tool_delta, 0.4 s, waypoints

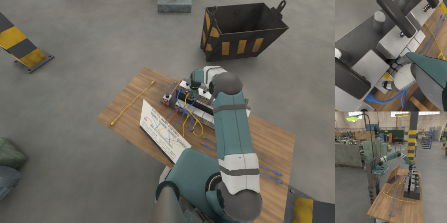R 156 807 549, -51 82 27, 69 58 -44, 29, tips 16 25 124, 21 69 125, 4 68 125. Base. Head 34 63. Camera 1811, 0 89 45, 100 0 0

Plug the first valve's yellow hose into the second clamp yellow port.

R441509445498500505500t500500500i500500500m500500500 B500500500 E500500
